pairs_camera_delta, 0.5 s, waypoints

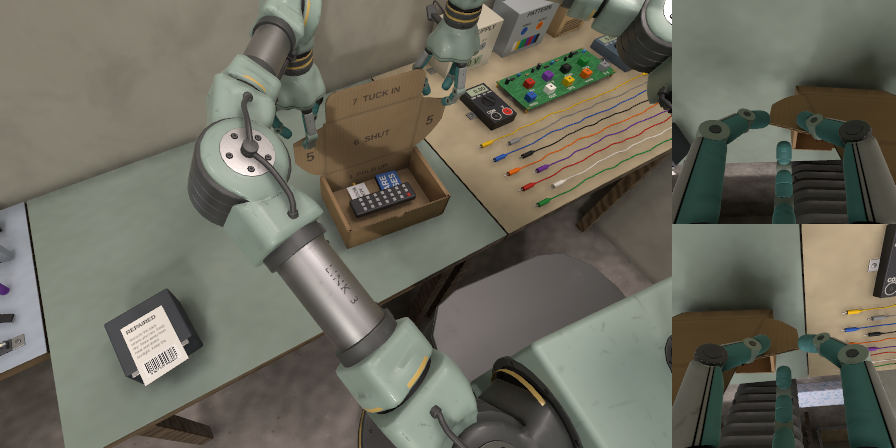R 213 -273 808, -1 53 85, 99 14 -8, 36, tips 0 -25 146, 22 13 147, -23 13 146. L -66 -173 746, 0 52 86, 56 -71 43, 34, tips 0 24 147, 22 -13 146, -22 -13 146. Base. Camera 763, 1 -52 -85

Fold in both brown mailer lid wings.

R: position x=+2 y=+18 z=+20 rotation rx=+0.1 ry=-0.1 rz=+0.0 grip=-13 thumb thumb_x=+0 thumb_y=+7 thumb_z=+0 index index_x=-6 index_y=-4 index_z=-1 middle middle_x=+7 middle_y=-4 middle_z=+0 | L: position x=+2 y=+17 z=+19 rotation rx=+0.1 ry=+0.0 rz=+0.0 grip=-12 thumb thumb_x=+0 thumb_y=-5 thumb_z=+0 index index_x=-5 index_y=+3 index_z=+1 middle middle_x=+6 middle_y=+4 middle_z=+0 | base forward=+0 left=+0 turn_left=+0.0
